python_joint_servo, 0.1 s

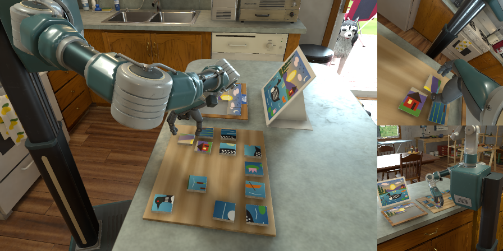R joints 74 52 -93 97 112 -91 -115, 398 -185 977, -1 0 -100, -93 37 1, 58, tips 15 10 124, 24 83 126, 6 83 125, -10 40 66, -21 39 60. Torso joints 818. Base. Camera 287 -835 1472, 15 80 -58, 98 -20 -2
arm.servo_j([1.289, 0.908, -1.622, 1.700, 1.961, -1.590, -2.003])
arm.gripper.move(0.058)
arm.move_thumb(0.015, 0.010, 0.124)
arm.move_index(0.024, 0.083, 0.126)
arm.move_middle(0.006, 0.083, 0.125)
arm.move_ring(-0.010, 0.040, 0.066)
arm.move_little(-0.021, 0.039, 0.060)
torso.move(0.818)
base.move(0.000, 0.000, 0.000)

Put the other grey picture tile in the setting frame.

arm.servo_j([1.263, 0.880, -1.629, 1.671, 1.943, -1.572, -2.000])
arm.move_thumb(0.015, 0.011, 0.124)
arm.move_ring(-0.010, 0.040, 0.065)
